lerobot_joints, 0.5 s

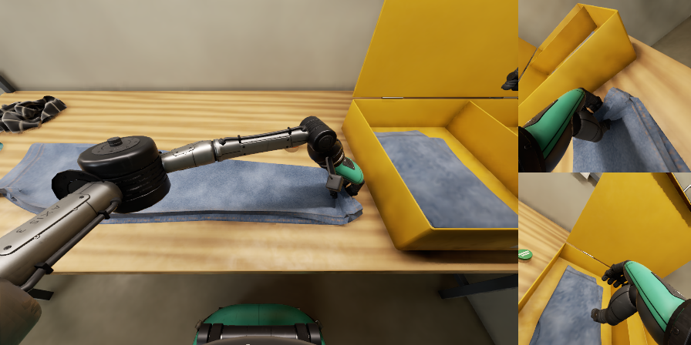R joints 68 110 -42 120 -94 58 -150, 447 -453 1108, 20 -4 -98, 96 -18 20, 60, tips 15 10 125, 21 84 126, 4 84 126, -12 84 122, -28 87 109. L joints 79 1 -86 76 81 -55 -18, 426 -212 837, 0 3 -100, 0 100 3, 3, tips 16 -44 121, 22 -61 125, 4 -62 125, -12 -57 122, -27 -59 110. Torso joints 226. Base. Head 0 42. Camera 145 0 1272, 64 0 -77, 0 -100 0
{"right_j1.pos": 68.3, "right_j2.pos": 110.5, "right_j3.pos": -42.0, "right_j4.pos": 119.9, "right_j5.pos": -94.0, "right_j6.pos": 58.1, "right_j7.pos": -149.6, "right_grip.pos": 62, "right_thumb_x.pos": 14.9, "right_thumb_y.pos": 9.6, "right_thumb_z.pos": 124.6, "right_index_x.pos": 21.3, "right_index_y.pos": 83.7, "right_index_z.pos": 125.5, "right_middle_x.pos": 3.8, "right_middle_y.pos": 84.5, "right_middle_z.pos": 125.6, "right_ring_x.pos": -12.4, "right_ring_y.pos": 84.3, "right_ring_z.pos": 121.9, "right_little_x.pos": -27.8, "right_little_y.pos": 86.5, "right_little_z.pos": 109.4, "left_j1.pos": 79.5, "left_j2.pos": 0.9, "left_j3.pos": -86.0, "left_j4.pos": 76.4, "left_j5.pos": 81.0, "left_j6.pos": -55.2, "left_j7.pos": -18.1, "left_grip.pos": 3, "left_thumb_x.pos": 16.2, "left_thumb_y.pos": -43.7, "left_thumb_z.pos": 121.0, "left_index_x.pos": 21.8, "left_index_y.pos": -61.0, "left_index_z.pos": 125.1, "left_middle_x.pos": 4.1, "left_middle_y.pos": -61.7, "left_middle_z.pos": 125.1, "left_ring_x.pos": -12.2, "left_ring_y.pos": -57.3, "left_ring_z.pos": 122.1, "left_little_x.pos": -27.1, "left_little_y.pos": -58.7, "left_little_z.pos": 109.6, "t1.pos": 226.0, "forward.pos": 0.0, "left.pos": 0.0, "turn_left.pos": 0.0, "pan.pos": -0.1, "tilt.pos": 41.9}

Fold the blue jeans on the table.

{"right_j1.pos": 68.3, "right_j2.pos": 110.5, "right_j3.pos": -42.0, "right_j4.pos": 119.9, "right_j5.pos": -94.0, "right_j6.pos": 58.1, "right_j7.pos": -149.7, "right_grip.pos": 62, "right_thumb_x.pos": 14.9, "right_thumb_y.pos": 9.1, "right_thumb_z.pos": 124.5, "right_index_x.pos": 21.3, "right_index_y.pos": 83.9, "right_index_z.pos": 125.5, "right_middle_x.pos": 3.9, "right_middle_y.pos": 84.7, "right_middle_z.pos": 125.7, "right_ring_x.pos": -12.4, "right_ring_y.pos": 84.5, "right_ring_z.pos": 121.9, "right_little_x.pos": -27.7, "right_little_y.pos": 86.5, "right_little_z.pos": 109.4, "left_j1.pos": 81.1, "left_j2.pos": 2.3, "left_j3.pos": -84.5, "left_j4.pos": 79.0, "left_j5.pos": 81.7, "left_j6.pos": -57.4, "left_j7.pos": -16.6, "left_grip.pos": 0, "left_thumb_x.pos": 18.6, "left_thumb_y.pos": -65.8, "left_thumb_z.pos": 109.8, "left_index_x.pos": 20.4, "left_index_y.pos": -44.2, "left_index_z.pos": 118.9, "left_middle_x.pos": 4.1, "left_middle_y.pos": -52.6, "left_middle_z.pos": 121.7, "left_ring_x.pos": -12.0, "left_ring_y.pos": -56.1, "left_ring_z.pos": 121.8, "left_little_x.pos": -27.1, "left_little_y.pos": -57.7, "left_little_z.pos": 109.6, "t1.pos": 226.0, "forward.pos": 0.0, "left.pos": 0.1, "turn_left.pos": 0.0, "pan.pos": -0.1, "tilt.pos": 41.9}
